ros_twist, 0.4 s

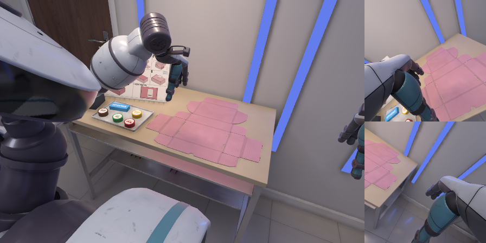R 613 -522 1061, 0 0 -100, 100 0 0, 119, tips 21 -14 152, 30 130 154, 6 130 155. L 718 46 1077, 0 0 -100, -100 0 0, 103, tips 21 14 152, 26 -129 153, 6 -90 146. Base. Camera 43 -249 1445, 76 30 -58, 39 -92 4

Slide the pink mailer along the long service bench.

right_twist: {linear: {x: 0.000, y: 0.000, z: 0.000}, angular: {x: 0.00, y: 0.00, z: 0.00}}
right_gripper: {position: 0.119}
right_thumb: {thumb_x: 0.000, thumb_y: 0.000, thumb_z: 0.000}
right_index: {index_x: 0.000, index_y: 0.000, index_z: 0.000}
right_middle: {middle_x: 0.000, middle_y: 0.000, middle_z: 0.000}
left_twist: {linear: {x: 0.000, y: 0.000, z: 0.000}, angular: {x: 0.00, y: 0.00, z: 0.00}}
left_gripper: {position: 0.086}
left_thumb: {thumb_x: 0.000, thumb_y: 0.000, thumb_z: 0.000}
left_index: {index_x: -0.006, index_y: 0.000, index_z: 0.000}
left_middle: {middle_x: 0.005, middle_y: 0.021, middle_z: -0.076}
cmd_vel: {linear: {x: 0.000, y: 0.000}, angular: {z: 0.000}}
